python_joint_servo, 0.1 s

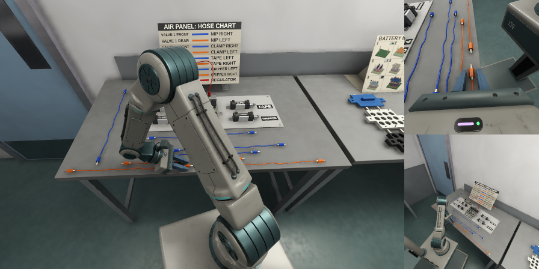R joints -17 42 22 119 -43 76 -4, 374 82 15, -19 -75 -63, -97 25 -1, 23. Torso joints 500. Base. Camera -4 127 657, 61 -19 -77, -30 -96 0
arm.servo_j([-0.301, 0.732, 0.377, 2.076, -0.752, 1.324, -0.062])
arm.gripper.move(0.023)
torso.move(0.500)
base.move(0.000, 0.000, 0.000)

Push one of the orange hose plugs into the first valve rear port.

arm.servo_j([-0.297, 0.732, 0.376, 2.080, -0.756, 1.311, -0.061])
arm.gripper.move(0.000)
